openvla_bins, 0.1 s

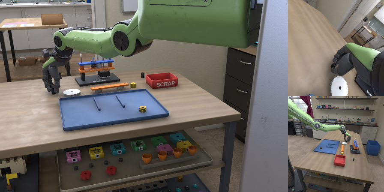R -336 -28 1105, 1 94 35, -71 -24 66, 20, tips 15 30 124, 24 64 125, 6 64 125, -10 40 65. Base. Camera 1245, -1 -93 -36

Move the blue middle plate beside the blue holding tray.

129 120 126 128 130 129 52 128 128 128 128 128 128 128 128 128 128 128 128 128 128 128
